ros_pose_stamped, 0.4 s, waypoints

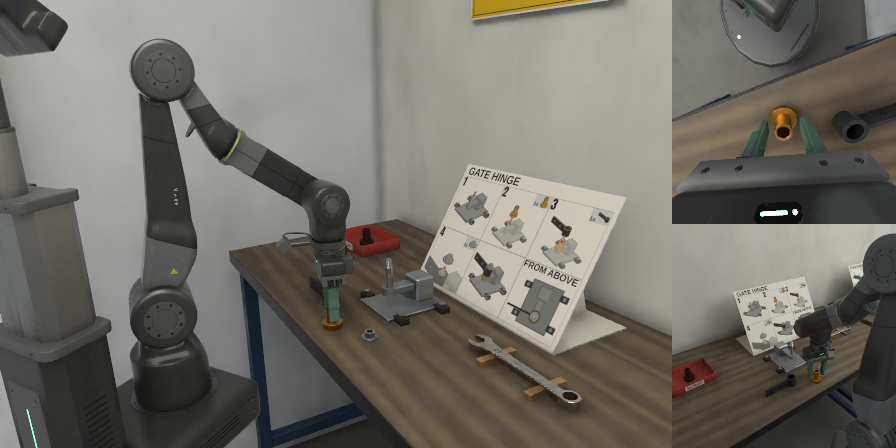R 270 -248 38, 0 0 -100, 76 65 0, 44. Base. Camera -560 -762 507, 82 49 -29, 50 -87 -5
pose: {position: {x: 0.2703, y: -0.2480, z: 0.0381}, orientation: {x: -0.420, y: -0.908, z: -0.001, w: 0.000}}
gripper: {position: 0.0444}
base: {forward: 0.0000, left: 0.0000, turn_left: 0.000}

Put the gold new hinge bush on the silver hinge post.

pose: {position: {x: 0.2701, y: -0.2473, z: 0.0381}, orientation: {x: -0.420, y: -0.908, z: 0.000, w: 0.000}}
gripper: {position: 0.0000}
base: {forward: -0.0002, left: -0.0001, turn_left: 0.000}
